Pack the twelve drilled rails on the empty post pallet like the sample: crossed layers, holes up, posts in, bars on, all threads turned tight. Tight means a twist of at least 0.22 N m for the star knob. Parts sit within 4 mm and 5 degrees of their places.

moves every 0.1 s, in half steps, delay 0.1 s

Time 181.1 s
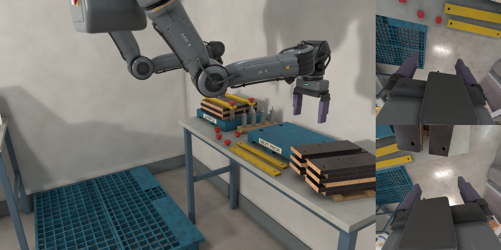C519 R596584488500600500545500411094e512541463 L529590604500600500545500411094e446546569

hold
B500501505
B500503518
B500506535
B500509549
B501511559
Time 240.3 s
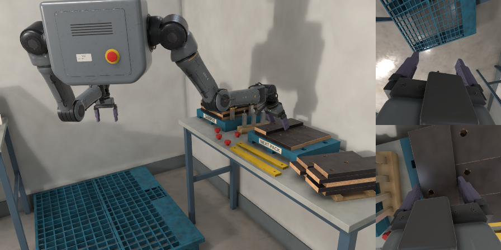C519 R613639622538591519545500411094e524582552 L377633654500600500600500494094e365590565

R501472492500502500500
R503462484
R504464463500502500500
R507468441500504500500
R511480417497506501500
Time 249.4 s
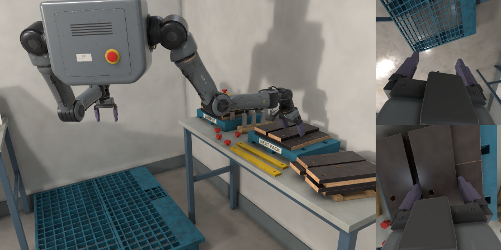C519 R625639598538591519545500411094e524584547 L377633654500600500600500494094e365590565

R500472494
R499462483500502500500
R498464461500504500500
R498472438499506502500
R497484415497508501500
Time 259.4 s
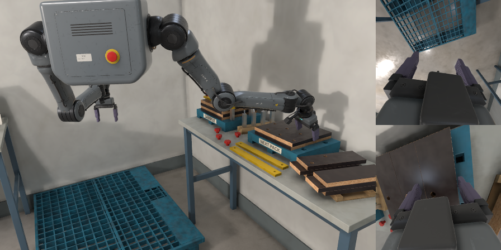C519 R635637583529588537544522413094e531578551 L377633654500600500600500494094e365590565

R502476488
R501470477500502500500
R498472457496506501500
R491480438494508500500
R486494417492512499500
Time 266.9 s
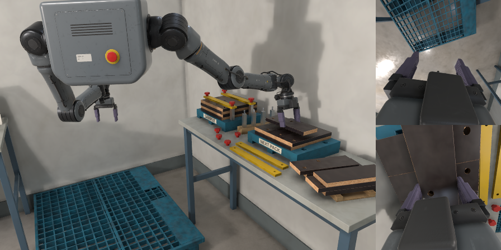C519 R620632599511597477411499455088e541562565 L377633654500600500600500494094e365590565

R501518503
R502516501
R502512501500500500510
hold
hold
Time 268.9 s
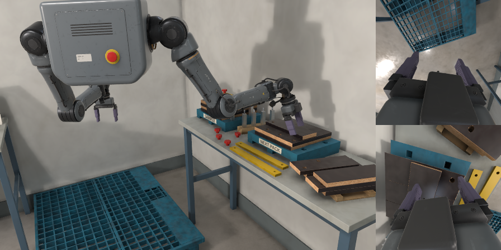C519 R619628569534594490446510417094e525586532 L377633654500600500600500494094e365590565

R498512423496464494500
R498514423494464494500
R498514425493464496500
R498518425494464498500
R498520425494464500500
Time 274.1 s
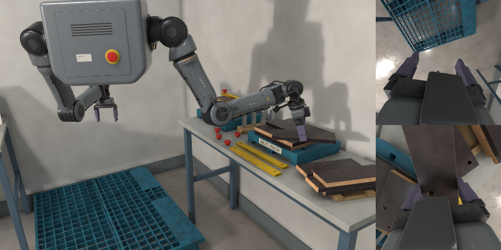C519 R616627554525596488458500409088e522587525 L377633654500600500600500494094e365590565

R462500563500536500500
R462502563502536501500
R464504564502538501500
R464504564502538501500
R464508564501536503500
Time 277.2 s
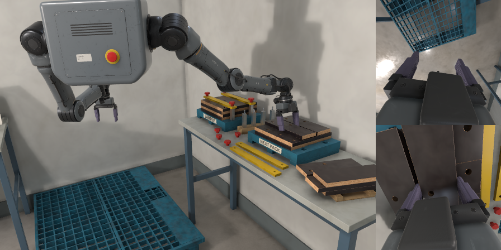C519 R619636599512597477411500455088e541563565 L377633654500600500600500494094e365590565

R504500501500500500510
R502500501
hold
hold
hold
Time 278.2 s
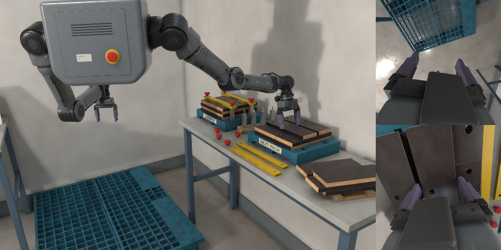C519 R620631598512597477411500454094e541565561 L377633654500600500600500494094e365590565

R507480435497478497500
R510494413497470495500
R513504399497466495500
R513510393497464495500
R513508393498464493500
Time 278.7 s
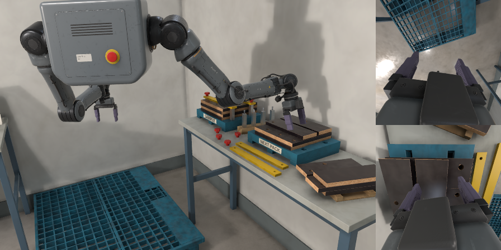C519 R623628576522596480426503433094e535579539 L377633654500600500600500494094e365590565

R512508390496464494500
R512510390496464494500
R513508393496464494500
R510508394497464497500e455522464
R510508396497464497500
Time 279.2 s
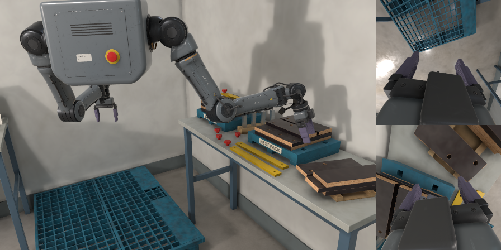C519 R626630547533594487455504411094e522587524 L377633654500600500600500494094e365590565

R509508393497464497500
R508510395496464499500
R508508395496464499500
R506508394496464499500
R505508396498464499500
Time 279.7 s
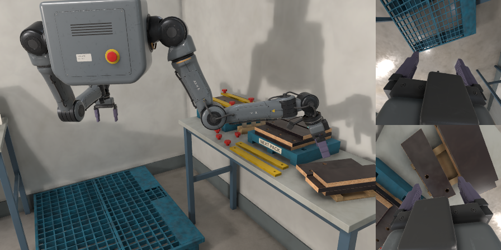C519 R629632517537593497489502401094e518589523 L377633654500600500600500494094e365590565

R507508405498468499500
R506506420498472499500
R502504444498480499500
R501502466498490499500
R501500485
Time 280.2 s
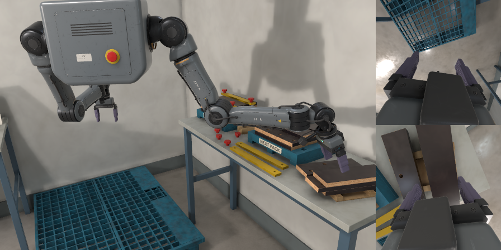C519 R630634496537593506515500401094e524586520 L377633654500600500600500494094e365590565

R500498494500500500500
hold
hold
R509504503499500502500
R520508503498500506500
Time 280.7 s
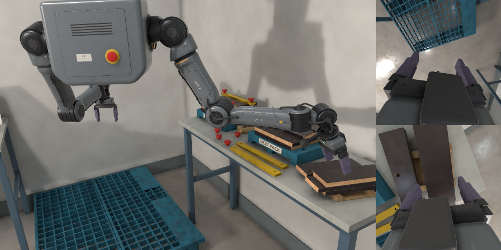C519 R630634495537593506515500401094e525585519 L377633654500600500600500494094e365590565

R537514504499500508500
R551520506499500510500
R552522507498500512500
R548522508498500512500
R532524505499500508500
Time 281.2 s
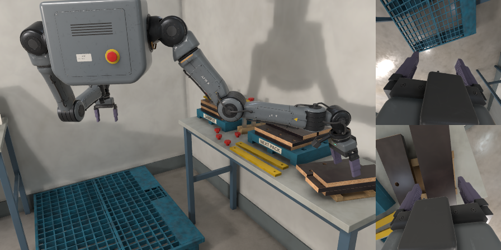C519 R642639496528596505516500401094e541573513 L377633654500600500600500494094e365590565

R516524501499502504500
R504524501
R500520500
R500514500
R500508500
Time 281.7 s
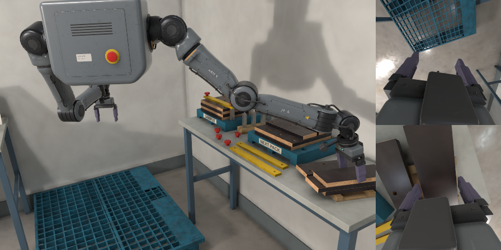C519 R645645497525597504515500401094e546568512 L377633654500600500600500494094e365590565

R500504500
hold
hold
R500500500500500500484
hold
hold
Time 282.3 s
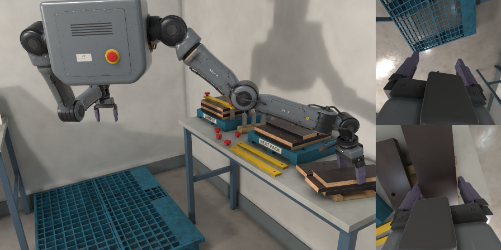C519 R645646497526597504515500401094e546568511 L377633654500600500600500494094e365590565

hold
hold
hold
R500498500500500500490
R500492500
R502482501
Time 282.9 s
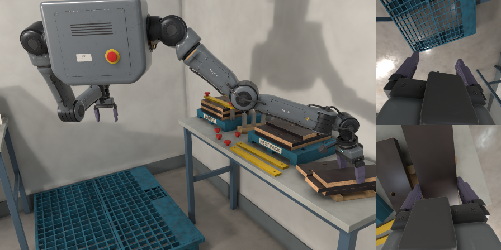C519 R645646497525597504515500401088e546568512 L377633654500600500600500494094e365590565

R504462501
R501448503500498500500
R496440507500494500500
R493442515500490500500
R485456531500482500500
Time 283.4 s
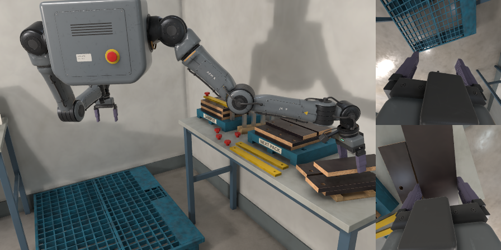C519 R644633498525597505519500402088e542572514 L377633654500600500600500494094e365590565

R478470545500474500500
R472484558500468500500
R470490564500464500500
R469492566500464500500
R469494566500464500500
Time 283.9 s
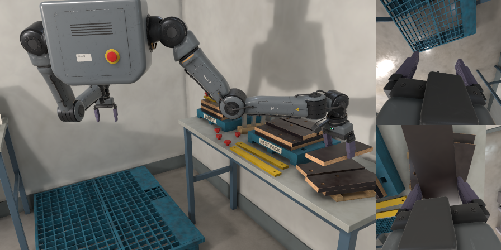C519 R636628514523597511547499412088e536578522 L377633654500600500600500494094e365590565

R467494567500462500500
R467494567502462501500
R468496565502462501500
R468496565500462500500
R468496565500462500500
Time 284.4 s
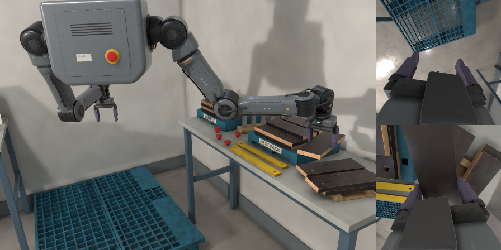C519 R627627532518597519576499434088e531582533 L377633654500600500600500494094e365590565

R468498565500462500500
R468498565500462500500
R468500565500464500500
R468500563500464500500
R466502563499462502500
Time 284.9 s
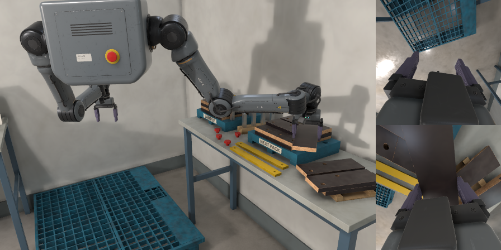C519 R617627550510597523594498465088e528582544 L377633654500600500600500494094e365590565

R466502563501462503500
R468502563502464501500
R466504563500464500500
R466506563500462500500
R466506563500462500500
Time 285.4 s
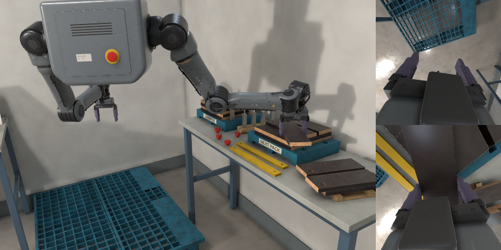C519 R608628567501597525600499501088e524581553 L377633654500600500600500494094e365590565

R466506563501462503500
R466506563501464503500
R469506561500464500500
R469506553500466500500
R474504546502472501500
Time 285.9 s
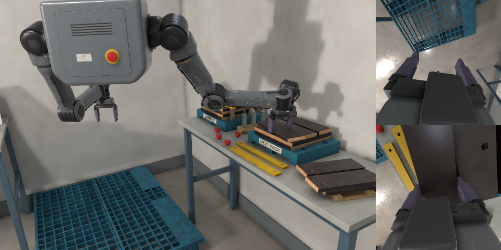C519 R599630583491597524593500536088e522580560 L377633654500600500600500494094e365590565

R483502532502480501500
R492502518500488500500
R497500509
hold
hold
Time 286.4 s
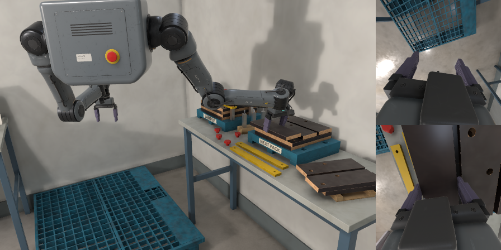C519 R596631589488597523589500545088e522579561 L377633654500600500600500494094e365590565

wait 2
R501502498
R501508498
R502514501
R502518501e510502482
R501516498e510502484
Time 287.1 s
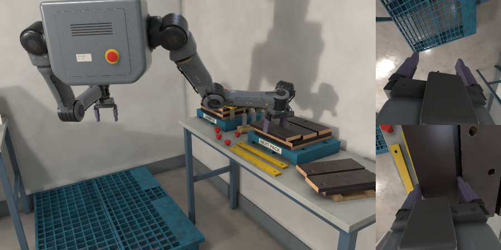C519 R596634589488597523589500545088e523580558 L377633654500600500600500494094e365590565

R501512498500500500510e505502491
R500508500
hold
hold
R500498500
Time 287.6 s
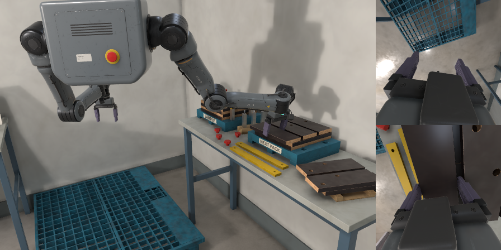C519 R596636588489597523589500545094e523581557 L377633654500600500600500494094e365590565

R500492500
R500482500
R497472501501500496500
R496464501503502492500
R492464497503504486500
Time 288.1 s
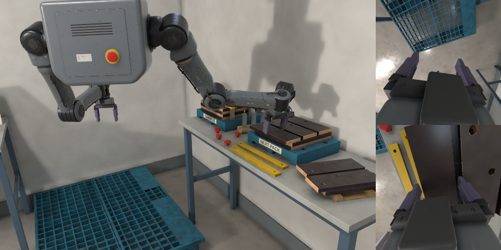C519 R596631588491597524589498545094e521579562 L377633654500600500600500494094e365590565

R491468495505504479500e445518513
R486478491506504470500
R484486490508506465500
R484488490508506465500e427548433
R487488489508506465460e434552395
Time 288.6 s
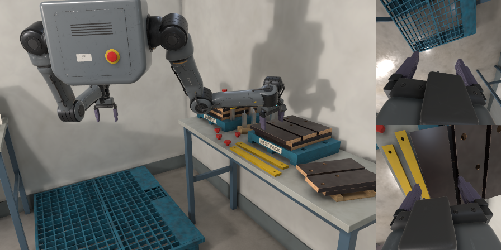C519 R593624587517594529587472540094e503588556 L377633654500600500600500494094e365590565

R486492491510504465460e445546361
R486494491509504467460e458532336
R485496493509504467500e471510317
R483498494511502468500e482488315
R482502492511502466460e492468330
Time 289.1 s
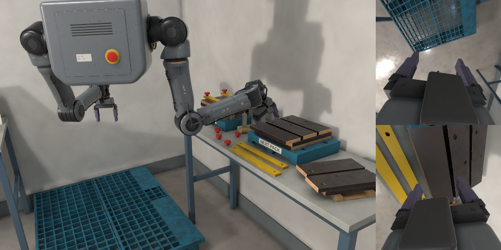C519 R589622585546582534576443533073e493594512 L377633654500600500600500494094e365590565

R482504490512502464500
R481506487512502464500
R481508487512504464500
R481510487510504463500
R481512487510504463500
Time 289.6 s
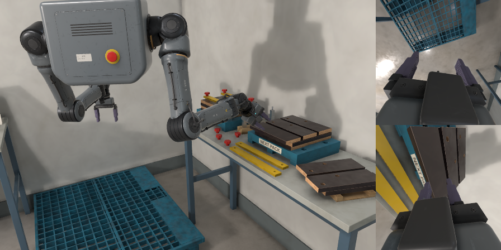C519 R583623582570558541553419523040e487587488 L377633654500600500600500494094e365590565

R483512488511504466500
R482510490510502470500
R486508491508502477500
R492506493505502485500
R496502499503500491500
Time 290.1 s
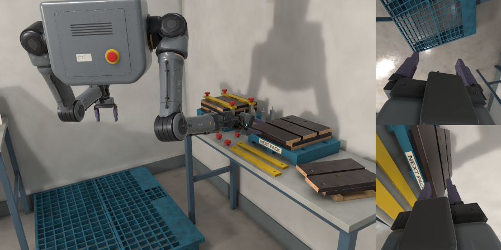C519 R579625579584533543530406515040e479586488 L377633654500600500600500494094e365590565

hold
hold
hold
hold
R502504501501500498500
R504508501503500492500
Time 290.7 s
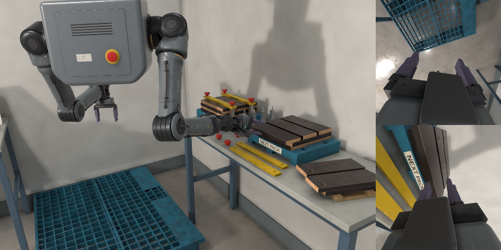C519 R579626579585530543527405514040e478586488 L377633654500600500600500494094e365590565

R507516504506500487500
R511524506510500482500
R512530508512500477500
R513532506513500473500
R513526506512500477500
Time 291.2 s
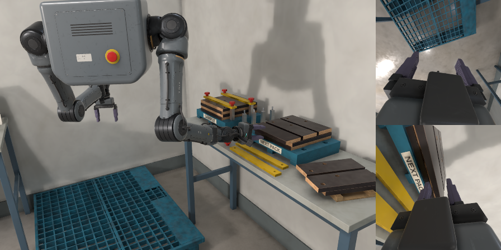C519 R582633580589509545508400504040e480590496 L377633654500600500600500494094e365590565

R513520506508500484500
R518512510505500491500
R525504513
R533500515
R535500516
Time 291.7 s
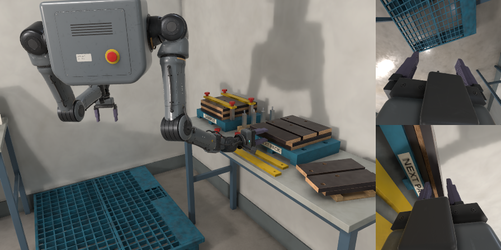C519 R588635583589500545500400500040e485593503 L377633654500600500600500494094e365590565

R525502513
R516500510
hold
R502500501
hold
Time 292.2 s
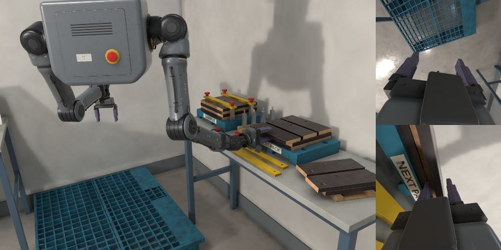C519 R592636586589500545500400500040e488593505 L377633654500600500600500494094e365590565

R500500500500500500469
hold
hold
hold
hold
hold
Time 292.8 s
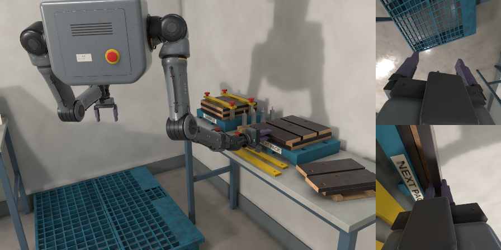C519 R592636586589500545500400500018e488593506 L377633654500600500600500494094e365590565

R500496500500500500491
R500488500500500500491
R498468499504500501500
R495444496509500503500
R492422493517500506500
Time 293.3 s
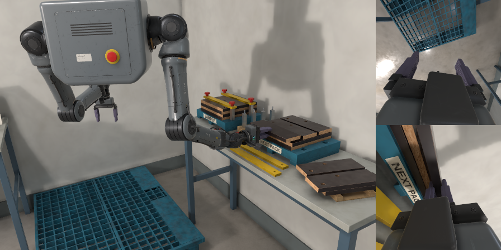C519 R591629585589501545503400497018e487592502 L377633654500600500600500494094e365590565

R488404492524500510500
R485400493526500511500
R485408493526500511500e468490477
R489426494521500507500e475492487
R493450496513500504500e486494491
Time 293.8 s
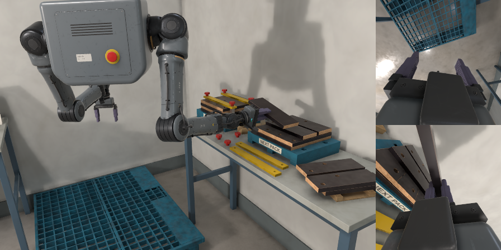C519 R587605583589501545513404476018e479589494 L377633654500600500600500494094e365590565

R496472499530500512500e485500501
R498490499566500531500e476504515
R499498502591500543500
R499500502596500547500
R500498500596500547500
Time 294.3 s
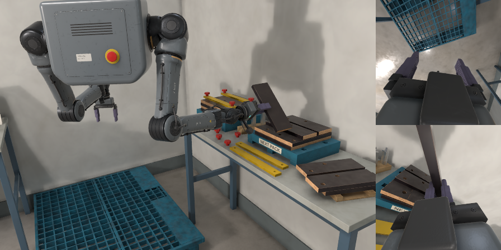C519 R587602583589500545538444426018e472590498 L377633654500600500600500494094e365590565

R500498500596500547500e485502512
R500500500598500548500e506500496
R503498499598500548500e503500497
R502498501596500547500e503500499
R499498502596500547500e500500500
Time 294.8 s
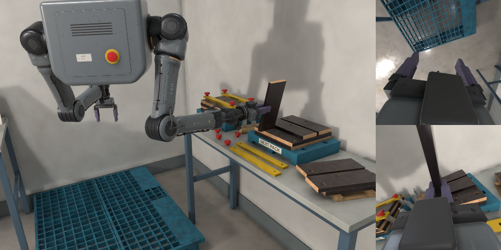C519 R587602583589500545541543420018e471590499 L377633654500600500600500494094e365590565

R500498500598500548500e497500503
R500498500598500548500e502500501
R502504501576500536500e504500499
R504514501539500517500
R506528502516500508500
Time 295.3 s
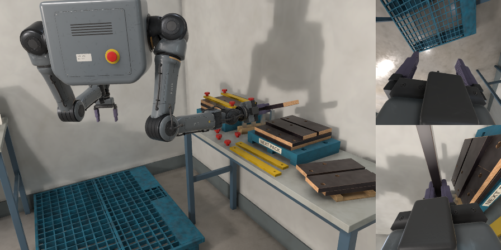C519 R587603583589500545514595473018e471590500 L377633654500600500600500494094e365590565

R509546505515500507500
R513568506518500508500
R515584507524500510500
R515586507524500510500
R513576506520500511500
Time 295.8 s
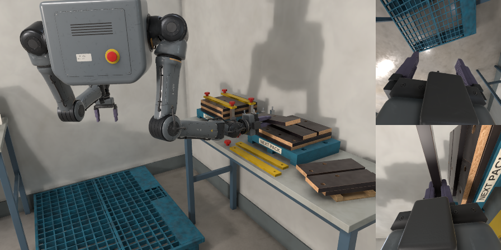C519 R590622585589499545505600492018e474593508 L377633654500600500600500494094e365590565

R509556503514500509500
R506534502509500505500
R504518501506500502500
hold
hold
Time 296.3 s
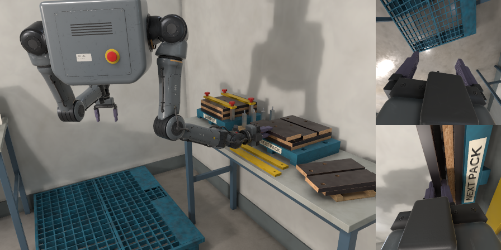C519 R592632585589500545500600500018e476594512 L377633654500600500600500494094e365590565

R500500500
hold
R500500500
R500504500
R500510500
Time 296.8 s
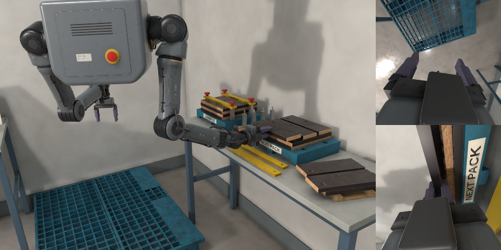C519 R592632585589500546500600500018e477594512 L377633654500600500600500494094e365590565

R502514501
R502512501
R502510501502500501500
R500506500502502501514
hold
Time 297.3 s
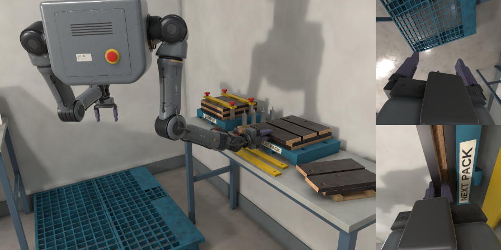C519 R592635585589500545500600500018e477594514 L377633654500600500600500494094e365590565

R500500500500500500500
hold
hold
hold
R494502498
R485502493
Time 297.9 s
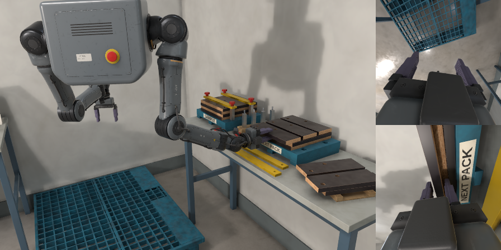C519 R592635585589500545500600500032e477594514 L377633654500600500600500494094e365590565

R477500488
R469498485
R473494487
R482486492e486494480
R492478497
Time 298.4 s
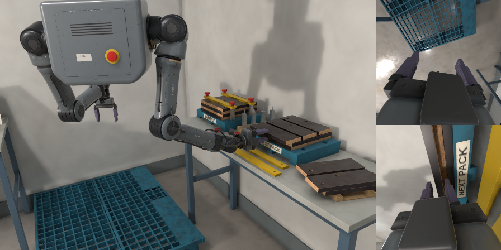C519 R585635582589500545500600500032e471593509 L377633654500600500600500494094e365590565

R499476497
R507480504
R518488510
R529494514
R535498516
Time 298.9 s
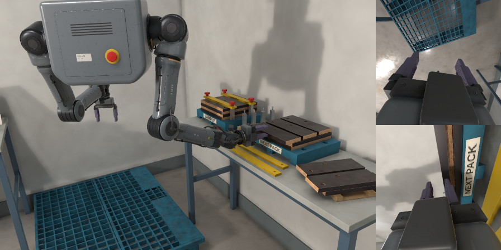C519 R587630583589500545500600500032e473593509 L377633654500600500600500494094e365590565

R533498515
R523500512
R515500507
hold
hold
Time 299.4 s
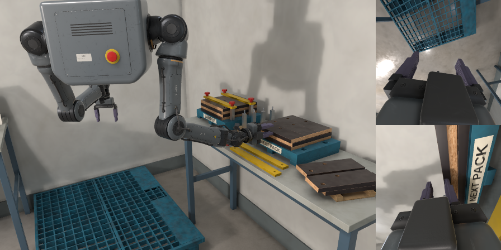C519 R593630586589500545500600500032e478594512 L377633654500600500600500494094e365590565

hold
R498488499
R493476496498500499500
R489470494493498502500
R488464492489498502540
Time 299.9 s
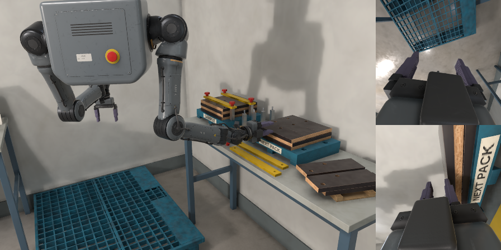C519 R592625585589501545499600498032e476594509 L377633654500600500600500494094e365590565

R492470491480498504540
R498480493471496505540
R504490495466496506540
R506496496464496507540
R506500496461494508536
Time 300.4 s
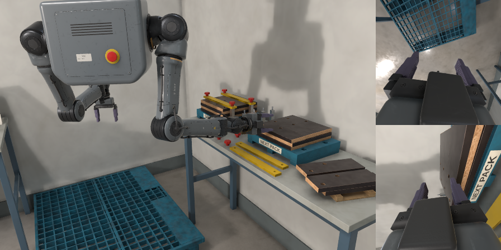C519 R592621584587518545495596471073e476592502 L377633654500600500600500494094e365590565

R506500494461494508500
R507500492463496509500
R506500494463496509500e528498486
R506500494463494509500
R508500490465494511500
